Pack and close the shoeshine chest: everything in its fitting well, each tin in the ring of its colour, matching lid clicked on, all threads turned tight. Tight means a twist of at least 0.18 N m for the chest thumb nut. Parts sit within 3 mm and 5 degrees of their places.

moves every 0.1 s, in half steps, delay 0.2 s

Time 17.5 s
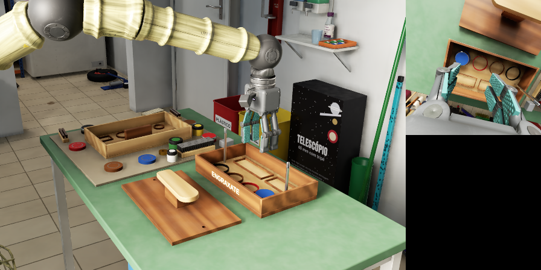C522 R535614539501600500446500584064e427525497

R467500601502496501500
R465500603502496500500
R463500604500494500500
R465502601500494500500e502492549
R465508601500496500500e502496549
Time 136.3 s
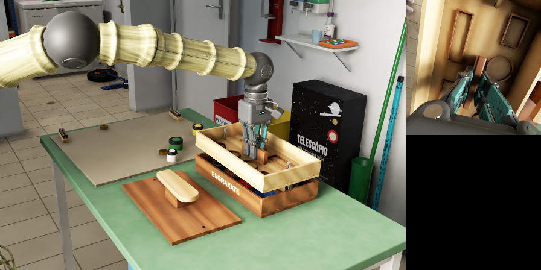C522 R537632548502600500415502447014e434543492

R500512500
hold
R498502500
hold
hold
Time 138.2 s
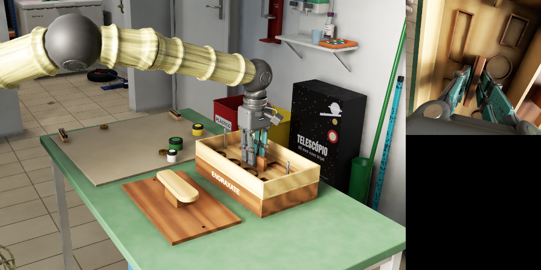C522 R537630548502600500415502447024e433543492

R479436524500504500500
R458452541500510500540e485466497
R440468560500518500540e484464500
R429480571500526502540e483458508
R427488573499532502500e484458518
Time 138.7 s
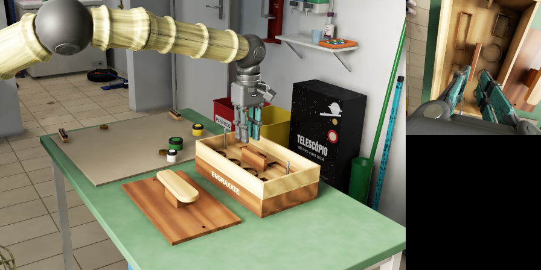C522 R527617558503600500410502456052e429533492

R433490570498536500500e485460522
R434494567500538502500
R434496567500538502500
R434498567500538502500
R434500567500538500500e487468532
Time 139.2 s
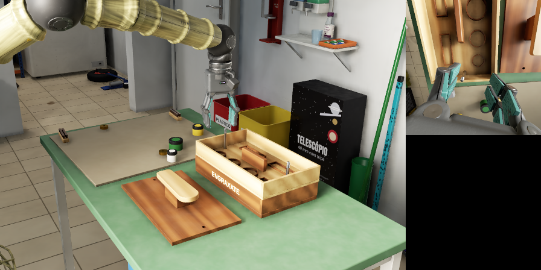C522 R510615575502600499401501486064e425522498

R434502565500538500500
R435508565500536502500
R434510567500538502500
R434518567502538500500
R437532565502534500500e493484549
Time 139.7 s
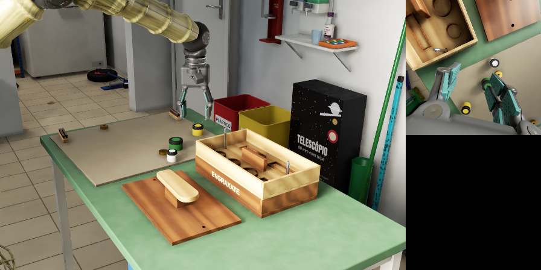C522 R490617596501600499403501526064e421512510

R442548559500530502500e500496551
R459562543500522502500e508506543
R477566524500512500500
R490552509
R497536503502502500500
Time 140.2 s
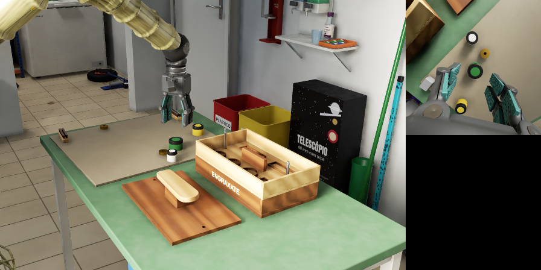C522 R479630607500600499411501545064e421511523

R500518500
hold
hold
hold
hold
hold
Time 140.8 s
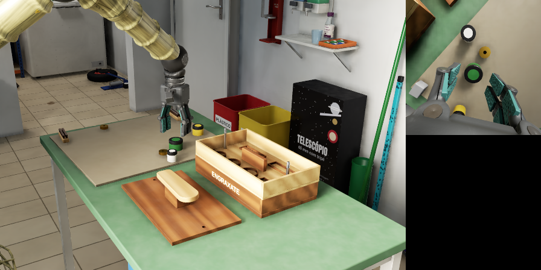C522 R479635608500600500411500546064e422512524

hold
R500500500
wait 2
R500514500
R500528502
R500540502
R500542500
R498534500e514522505
R499522502e511516502
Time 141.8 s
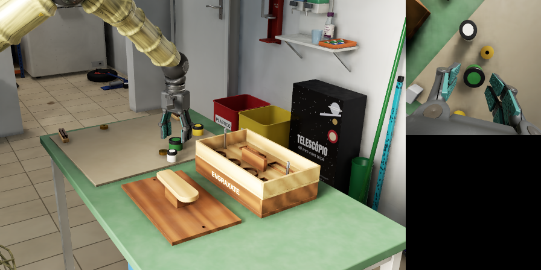C522 R479644608500600500411500546064e424516526

R500510500e504506501
Re500502502
hold
R500498500500500500475
hold
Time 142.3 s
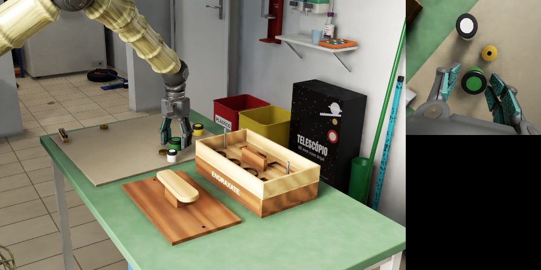C522 R479646608500600500411500546064e426518527

hold
hold
hold
R498500500500500500492
hold
hold
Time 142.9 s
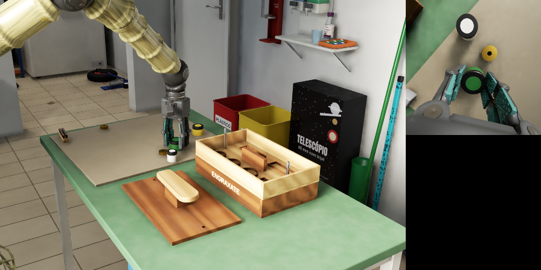C522 R479646608500600500411500546044e426518526

hold
R500482500
R500464500
R503438495
R509420487500502500500
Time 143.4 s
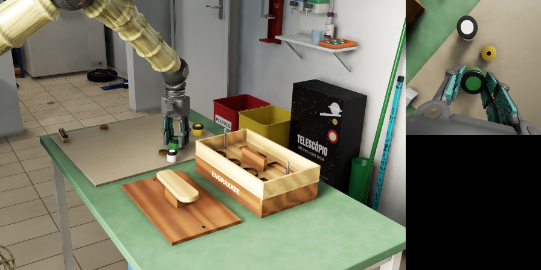C522 R479643607500600500411500546044e424516526

R524418470499506502500e482474459
R537426450499508502500e487484448
R551444430500508500500e490492443
R557462420500510500500e493502446
R558476418500510500500e498508451
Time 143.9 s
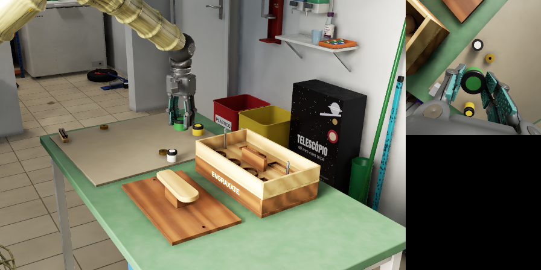C522 R489622594500600500414500551044e420510514

R562484417500510500500e501512454
R562490415498512499500e504516458
R560494416498512499500
R562496415500510500500
R562498415500510500500
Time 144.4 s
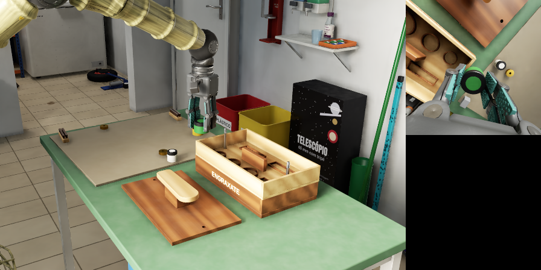C522 R504619573500600500419500559044e420514501

R564498415500510498500
R562498415498510499500e509526469
R560498416498510499500e512532472
R558500418500508498500
R551500430
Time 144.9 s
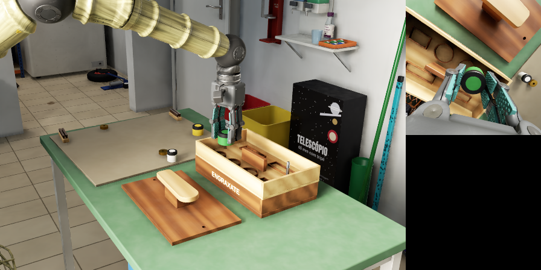C522 R521619549499600500425500566044e423521492

R542500443500502500500
R529500460
R521500474
R507498488
hold
